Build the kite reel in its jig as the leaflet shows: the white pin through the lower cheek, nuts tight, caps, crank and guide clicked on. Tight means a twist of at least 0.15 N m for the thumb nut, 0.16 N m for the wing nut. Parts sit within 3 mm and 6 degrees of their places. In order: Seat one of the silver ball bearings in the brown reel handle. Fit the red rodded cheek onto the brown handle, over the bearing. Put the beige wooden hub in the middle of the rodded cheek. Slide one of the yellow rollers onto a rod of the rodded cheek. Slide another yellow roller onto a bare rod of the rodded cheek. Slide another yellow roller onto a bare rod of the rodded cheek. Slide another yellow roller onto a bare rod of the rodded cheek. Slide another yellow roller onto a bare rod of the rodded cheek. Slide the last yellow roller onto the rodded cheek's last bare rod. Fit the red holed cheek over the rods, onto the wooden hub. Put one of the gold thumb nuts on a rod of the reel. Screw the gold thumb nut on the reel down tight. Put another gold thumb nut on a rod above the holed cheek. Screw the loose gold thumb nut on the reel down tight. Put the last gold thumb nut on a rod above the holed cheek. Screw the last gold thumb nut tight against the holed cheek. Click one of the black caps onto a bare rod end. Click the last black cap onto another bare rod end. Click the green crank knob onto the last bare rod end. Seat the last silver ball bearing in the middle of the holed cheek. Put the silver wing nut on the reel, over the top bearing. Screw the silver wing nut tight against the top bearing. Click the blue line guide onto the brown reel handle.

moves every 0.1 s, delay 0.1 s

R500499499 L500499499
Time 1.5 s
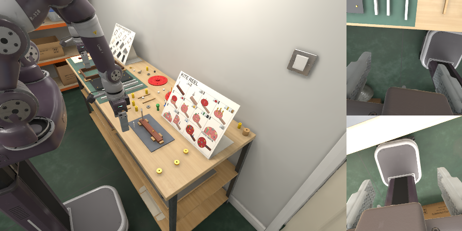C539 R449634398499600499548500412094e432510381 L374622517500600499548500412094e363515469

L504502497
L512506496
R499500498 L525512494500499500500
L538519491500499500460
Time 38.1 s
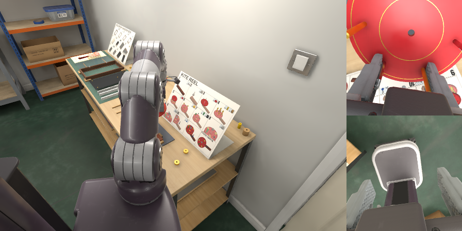C539 R557654254499600499510500401094e536531244 L487650448500600500490500599063e485556389

B525502523
B536503532
B545505541
B552506549
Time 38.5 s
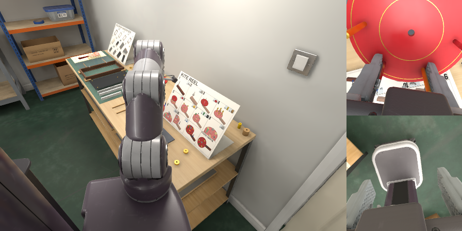C539 R567654261500600499517500401094e547531250 L484650450500600500483500599063e487557391

B558507554
B562507558
B565508560
B565508561
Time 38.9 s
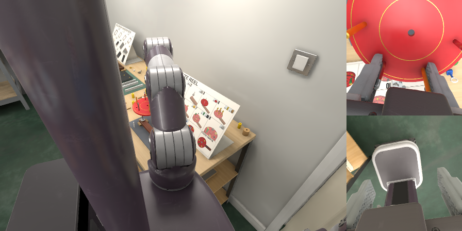C539 R595654286499600499535499406094e580531275 L479650457500600500466500594063e493557400

B563508559
B559507555
B554506550
B546505543
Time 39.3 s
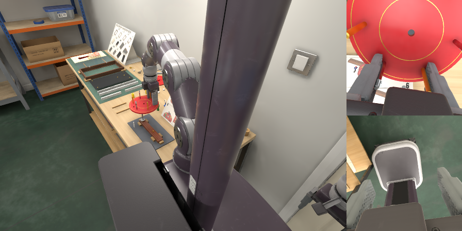C539 R617654315499600499550499414094e603531299 L474650463500600500450500587063e496557409

B537504535
B527502525
B517501515
hold
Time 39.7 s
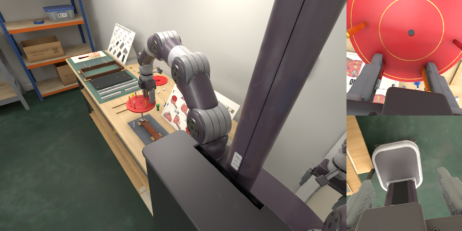C539 R627654332499600499558499419094e613531312 L470650466500600500442500581063e497556412

hold
hold
hold
hold
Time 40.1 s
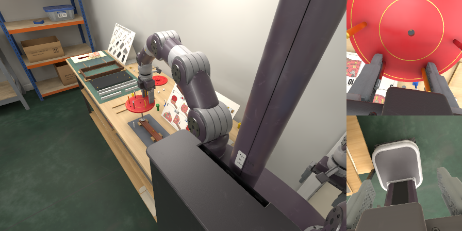C539 R627654332500600499559499419094e613531313 L469650465500600500441500581063e497556413

hold
hold
hold
L499505499
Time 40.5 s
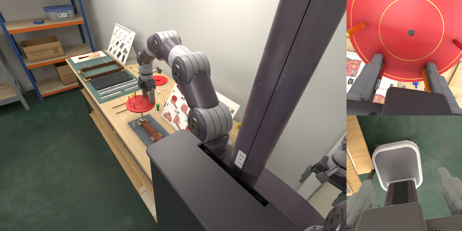C539 R627654332499600499559499419094e613531313 L470650465500600500441500581063e498556413

L499512500
L500513500
L500510499
L500505498
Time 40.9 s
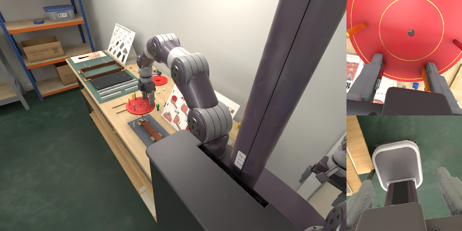C539 R627654332499600499559499419094e613531313 L469655466500600500441500581063e497560414

hold
hold
hold
L501498499500499500500
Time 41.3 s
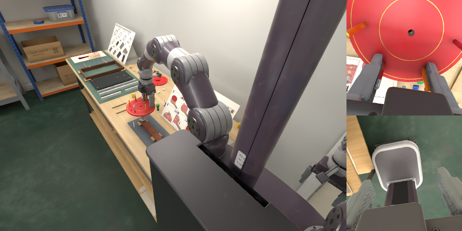C539 R627654332499600499559500419094e613531313 L469656466500600500441500581063e497560414

L500499500
L500501499
L500502499
L500504499
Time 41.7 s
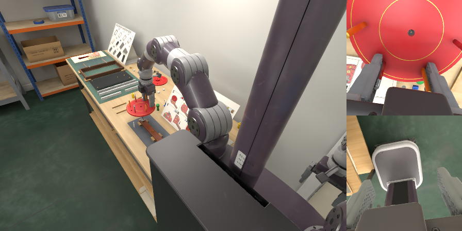C539 R627654332499600499559499419094e613531313 L469657466500600500441500581063e497561414

L500506499
hold
L500500499
hold
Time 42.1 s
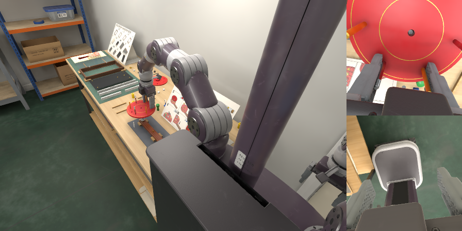C539 R627654332499600499559499419094e613531313 L469660466500600500441500581063e496563415

hold
L500501498
L500505498
L500506499
L500505499
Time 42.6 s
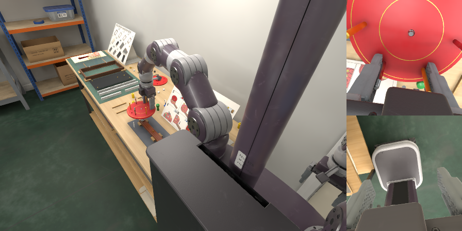C539 R627654332499600499559499419094e613531313 L469662466500600500441500581063e496564415

hold
hold
hold
L501507499
L501516499
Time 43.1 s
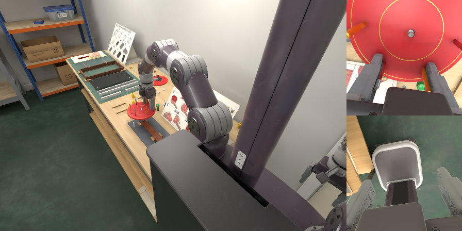C539 R627654332499600499559500419094e613531313 L469662466500600500441500581063e496565416

L500527498
L500535498
L500540498
L496503504500500499500
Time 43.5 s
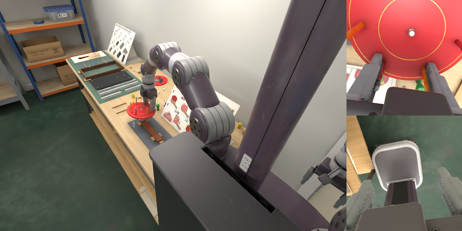C539 R628654331499600499559500419094e613531313 L470666466494600498441498581064e496570418

hold
hold
hold
hold
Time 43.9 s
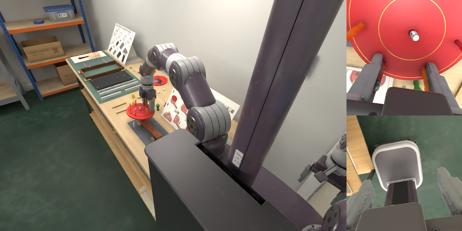C539 R627654332499600499559499419094e613531313 L468666467495600498440499580063e497568417

hold
L499500499
L501501498
L501500498
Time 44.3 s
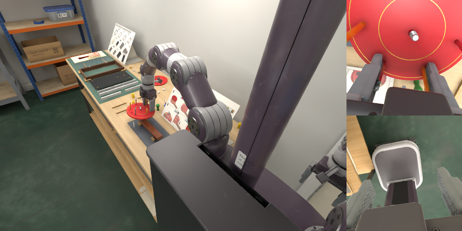C539 R627654332500600499559499419094e613531313 L468666467495600498440499580063e497568417

L500500498
L500501499
L500501499
L500499499501501499500
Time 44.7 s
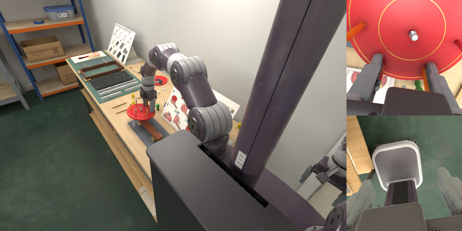C539 R627654332499600499559500419094e613531313 L469667467495600498440499580063e497569418

L500497499502501497500
L500496499503501496500
L500495499503501496500
L500495499503501495500
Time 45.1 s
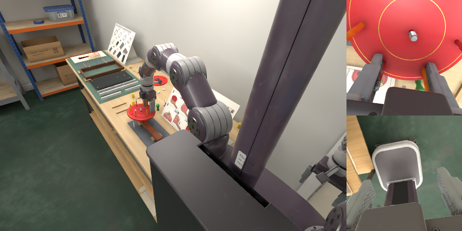C539 R627654332499600499559500419094e613531313 L469667467499600501440499580063e496568417

L500496498503501495500
L500497498502501497500
L501498497
L502499497
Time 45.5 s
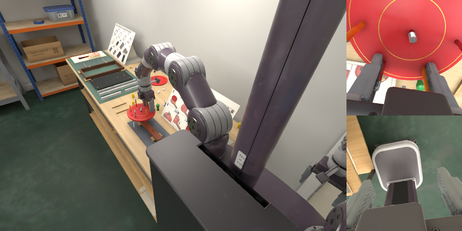C539 R627654332499600499559500419094e613531313 L469666467506600505441500581063e494567415

hold
hold
L500503499
L500508499500500500500
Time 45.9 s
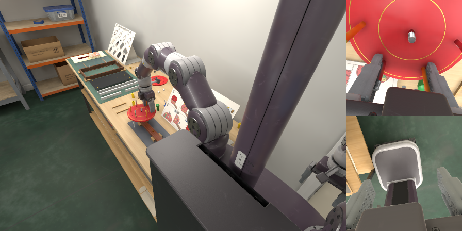C539 R627654332499600499559499419094e613531313 L469666466506600505441500581063e494567415

L500513499
L500515499
L500514499
L500510499
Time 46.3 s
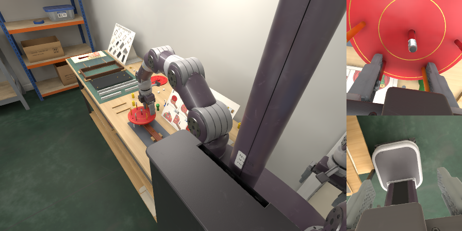C539 R627654332499600499559500419094e613531313 L469673466506600504441500581063e493572416

L500505499
hold
hold
hold
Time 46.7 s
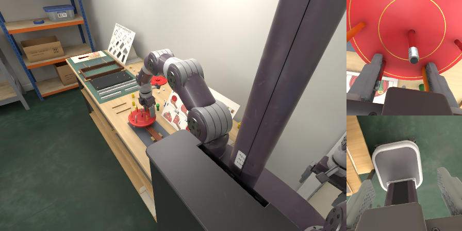C539 R627654332499600499559499419094e613531313 L469675466506600505441500581063e493574417

L500499499500499500500
L500500500500498500500
L500501499500498500500
L500502499
L500502499
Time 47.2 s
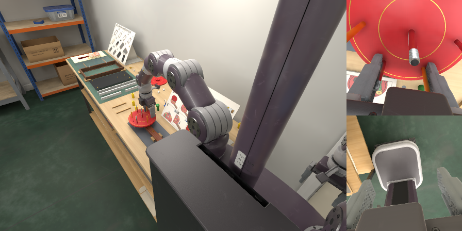C539 R627654332499600499559499419094e613531313 L469676466506600505439500579063e493574417

L500502499
hold
hold
hold
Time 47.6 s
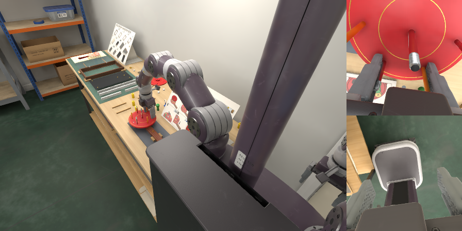C539 R627654332499600499559499419094e613531313 L469678466506600505439500579063e493576417

L500500499
L500502499
hold
hold
hold
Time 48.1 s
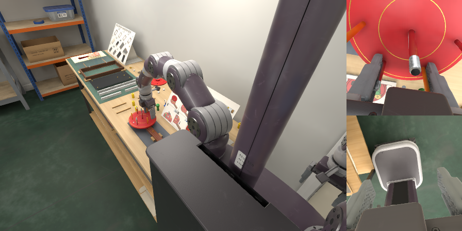C539 R627654332499600499559499419094e613531313 L469679466506600505439500579063e492577417

hold
L500498499500500500514
L500499499500500500513
hold
hold
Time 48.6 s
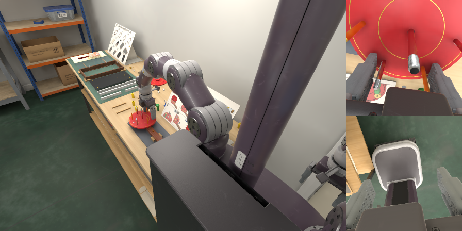C539 R627654332499600499559500419094e613531313 L469679466506600505439500579076e492577417

hold
hold
L500489498
L500477498
L500461499
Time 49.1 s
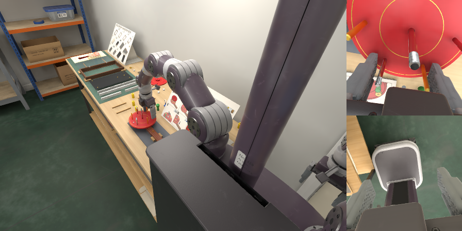C539 R627654332500600499559499419094e613531313 L469674466506600505439500579076e493573416

L501449497500501500500
L506444489500508500500
L510444480499515501500
L515448471498520501500
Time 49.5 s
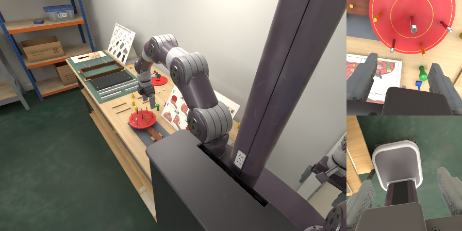C539 R627654332500600499559499419094e613531313 L471655464506600505446499584076e495559412

L521453465498524501474
L527461460498527502500
L532468458498528502500
L537474457498530502500
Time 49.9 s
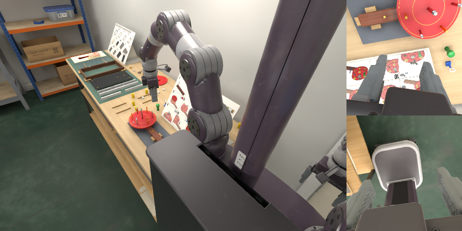C539 R627654332500600499559499419094e613531313 L481636449503600502479498598050e504539400

L540478457498532502500
L544480461499533502500
L549482468499534503500
L554484477499535503500
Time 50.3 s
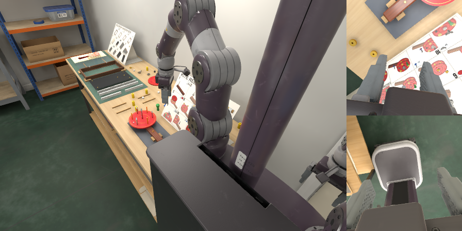C539 R627654332500600499559499419094e613531313 L499627432499600502527499596050e516525384

Re500500499 L558486484500536502500e524482480
L560488492501536501500
L560490499501536501500
L561492502501535501500
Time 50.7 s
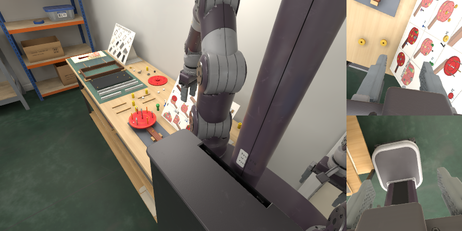C539 R627654332499600499559499419094e613531313 L527620427495600505577501564050e530517372

L562491504502535500500
L563491504502535499500
L562491504502535499500
L562491504502533499500
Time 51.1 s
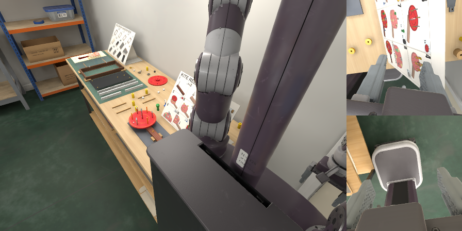C539 R627654332500600499559499419094e613531313 L550617429497600509597501524050e535517372

L563492503502532498500
L563492503502531498500
L563491504503529498500
L563492503502527498500
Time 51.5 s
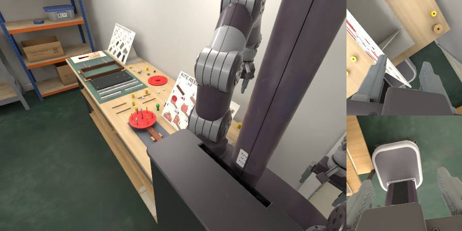C539 R627654332500600499559499419094e613531313 L580613432503599513596501472050e546519376

L561497503502524498500
L548517503501519498500
L533539503501514498500
L519553504501508498500
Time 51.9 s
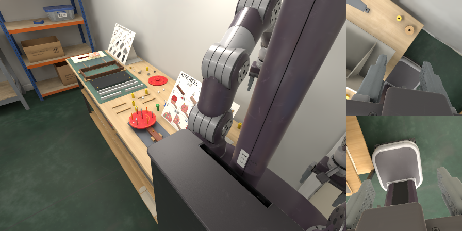C539 R627654332499600499559500419094e613531313 L601621434507599513584501446050e558526383

L510559504
L506560503
L504560502
L504560502
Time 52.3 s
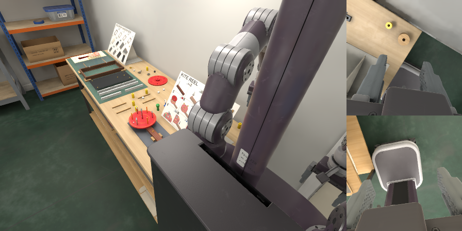C539 R627654332500600499559500419094e613531313 L604647436508599513583500444050e567539393

L505559502
L504552502
L502542501
L501529500
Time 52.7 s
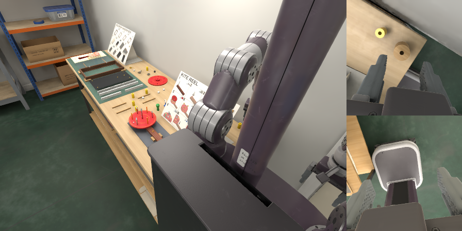C539 R627654332499600499559500419094e613531313 L606669437509599513583500444050e574555400

L500517499
L500508498
hold
hold
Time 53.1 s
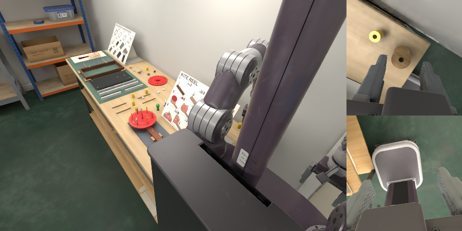C539 R627654332499600499559500419094e613531313 L606674437509599513583500444050e575559401

hold
L498505501
L497512502
L498519501
L498523500
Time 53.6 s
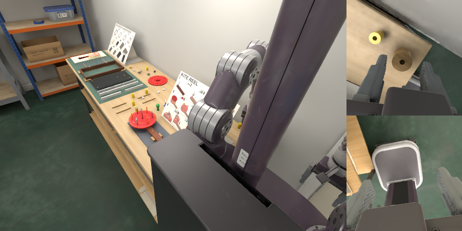C539 R627654332499600499559500419094e613531313 L606677438509599514583500444050e575561402

L499518500
L499511499
L499504499
hold
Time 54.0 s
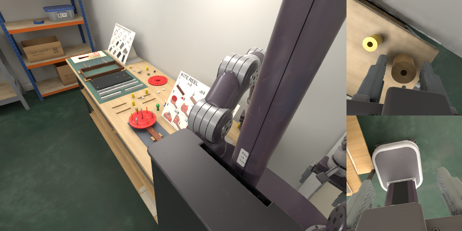C539 R627654332499600499559500419094e613531313 L605685438509599513583500444050e577568404

hold
L500499499500500500460
L500499499500500500460
L500499499500500500461
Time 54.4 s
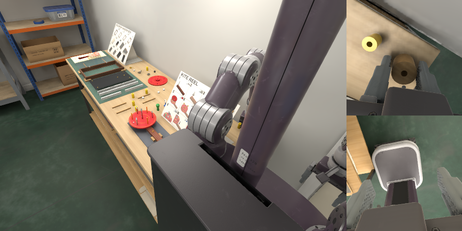C539 R627654332499600499559500419094e613531313 L605686438509599513583500444031e577568404

L499499499
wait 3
L500489499
L500476499
L499460499
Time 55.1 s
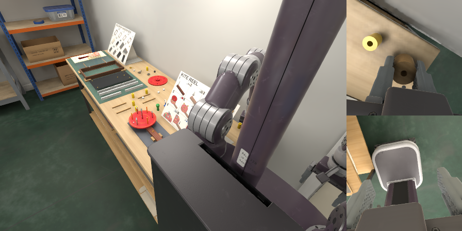C539 R627654332499600499559500419094e613531313 L605683438509599514583500444030e576564403

L499446499
L499438498
L500436498
L500436499
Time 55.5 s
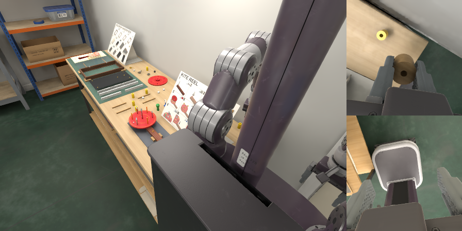C539 R627654332499600499559500419094e613531313 L605663438510599514583500444030e572550398

L500436500
L499436500
L497437497
L486442489
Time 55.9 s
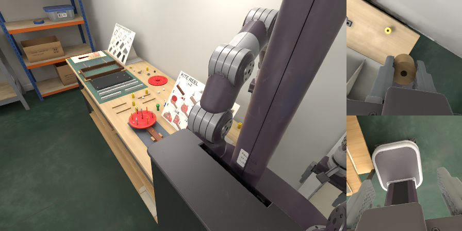C539 R627654332499600499559500419094e613531313 L605632438510599514583500444030e562531387

L473450482499499500500
L460461479499497500500
L451472481499495501500
L443487492499491501500
